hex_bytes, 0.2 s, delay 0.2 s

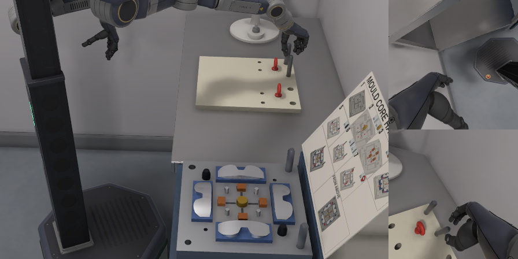R 361 965 1689, 0 100 0, 89 0 46, 29, tips 15 25 124, 24 69 125, 6 69 125, -10 41 66, -22 39 59. L -355 1024 1783, -67 73 -13, -65 -66 -37, 96, tips 15 12 123, 21 -106 124, 4 -106 125, -13 -107 122, -28 -104 102. Base. Camera 1087, 1 62 79, 100 -1 0

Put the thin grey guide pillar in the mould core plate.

7FE8048AE800800800B31800800800800800800800800800800800800800800800800800800800800800000800800800800800800800800800800800800800800800800800800
